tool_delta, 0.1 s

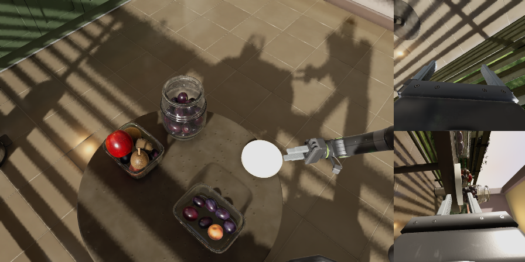R 353 942 530, -99 0 -16, 0 -100 0, 38. L -38 840 -308, 0 100 0, 16 0 -99, 110. Camera 950, 2 83 56, 100 -2 0

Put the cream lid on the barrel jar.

R501500514500500500499 L500500500500500500500
